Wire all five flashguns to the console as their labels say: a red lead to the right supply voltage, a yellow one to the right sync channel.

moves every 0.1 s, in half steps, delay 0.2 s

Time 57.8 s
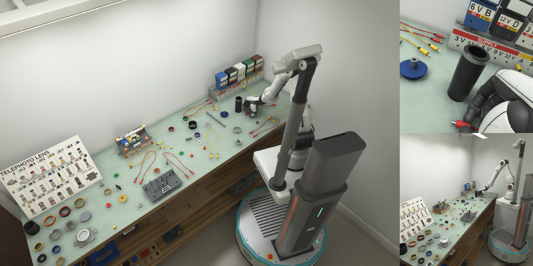C545 R568824609479597492465500594000t525552654i527579656m509562596r486558585l470558577e606676528

Rt500508497i501493497m500501496l500501497
Rt500509496i501492496r500502498
Ri501491496m500502498
Rt500510496m500501499r500502499
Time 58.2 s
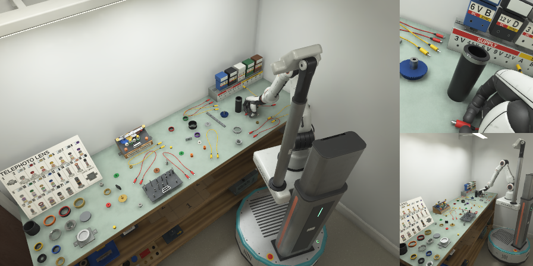C545 R568824609479597492465500594000t525553654i527579656m509563590r486559581l469559573e606676528

R502498499i502491496
R503480501
R505458504501502502500t500508497i501492497r499501499
R515438519501508504500t500507497i501493497
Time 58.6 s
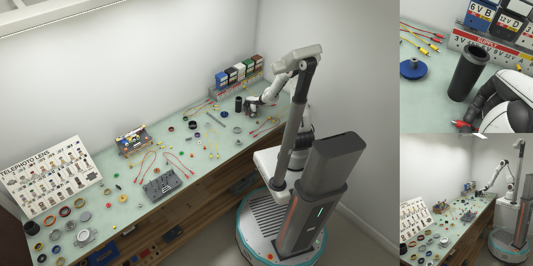C545 R568823609479597492465501594000t525553654i526579656m509564589r486560580l469559572e606676527

R526432536498516511500t500504498i501496498l500501499
R533424555495522515500t500505498i501495498
R539422563494526516500t500504498i500496498
R542422564491528515500
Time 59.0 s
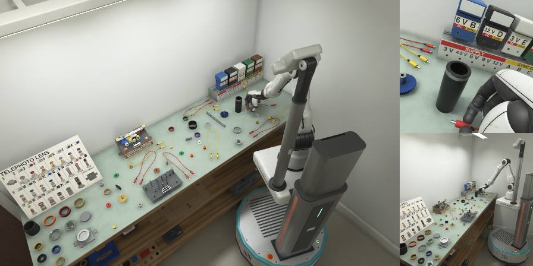C545 R572810615473596493473499596000t525553654i527579657m509564589r485561579l469560572e609672521

R540430560487528513500t500506497i501494497l501499500
R537436560488528510500t500507497i501493496
R536442555487530506500t500508496
R538442554488532503500t501509496i502491495
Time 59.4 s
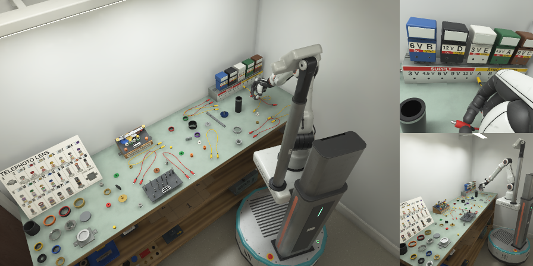C545 R581792630460591493496506600000t525553654i526579656m509564589r485561579l469559572e612672519

R542452546488534500500t501510495i502490495
R548484529483536499500
R548518507477538498500t501511495i502490495
R535548484474538493500
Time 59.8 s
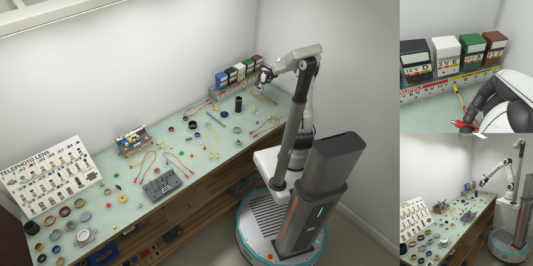C545 R589783640456590494518515597000t525553654i526579656m509564589r485561579l469559572e613672521

R520564468473536489500
R505576463477534487500
R494576473479532483500
R477574494487530480500
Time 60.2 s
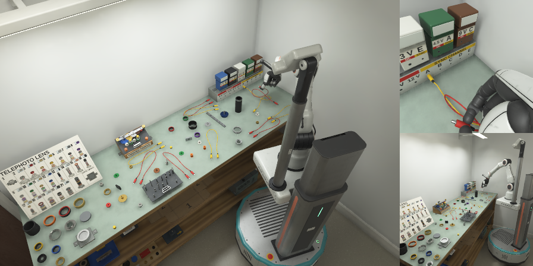C545 R595794636458590489545531584000t525553654i527579656m509564589r485561579l469559572e612674525

R460566519496526479500
R445548543507524478500
R436530559517524479500
R429518571525522484500
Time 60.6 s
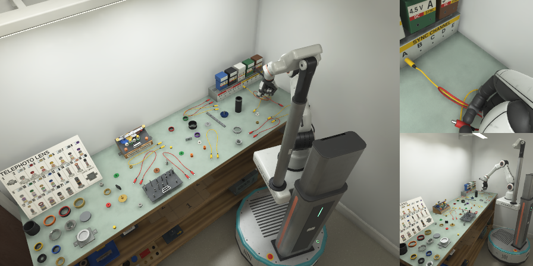C545 R591809638467594491566530569000t525553654i527579656m509564589r485561579l469559572e604681535

R431516574530520487500
R439518567529516493500
R450522552524510496500
R467530534
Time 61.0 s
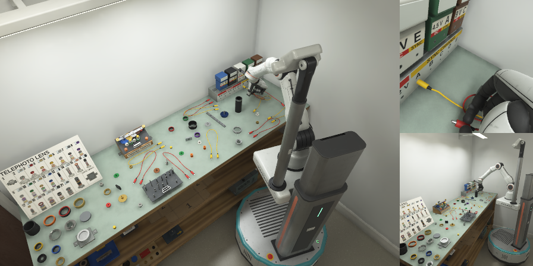C545 R577813656478597513579510561000t525553654i527579656m509564589r485561579l469559572e592690544

R483534514506502501500
R492522503503500501500
hold
Rt501507497i501492497
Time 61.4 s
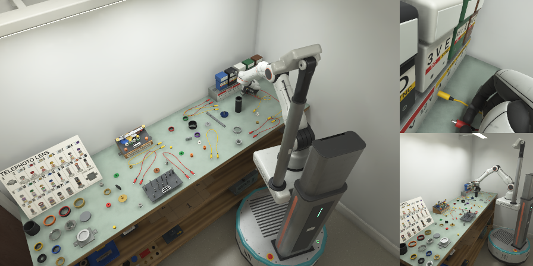C545 R571820663480596521581504558000t525553654i527579656m509564589r485561579l469559572e589696548

R502500496t500504498i500495498
Rt500505498
hold
hold
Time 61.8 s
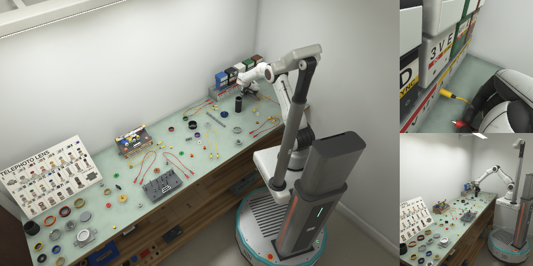C545 R571820663480596522581504558000t525553654i526579657m509564589r485561579l469559572e588696548

R503500498
hold
hold
hold
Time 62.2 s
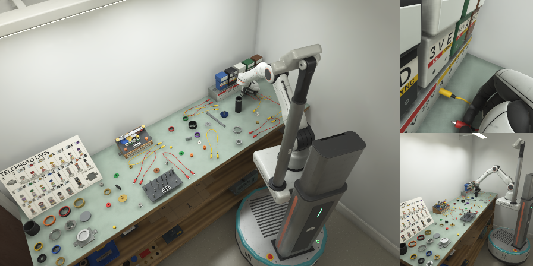C545 R572820663480596522581504558000t525553655i526579657m509564589r485561579l469559572e589696548

hold
hold
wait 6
R492490510495510496500
R483484521488518493500
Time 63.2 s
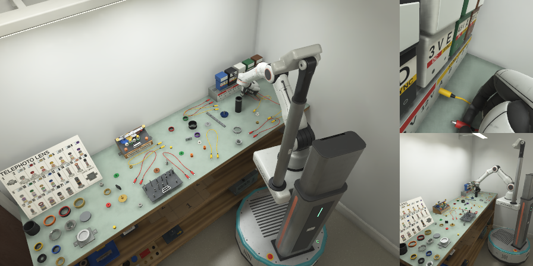C545 R572820663480596522581504558000t525553655i526579657m509564589r485561579l469559572e589696548

R475488524486520490500t500507497i501493497
R475494524487520492500t501508497i502492496
R475496521492512496500t501509496
R483498518t501510496i502490495
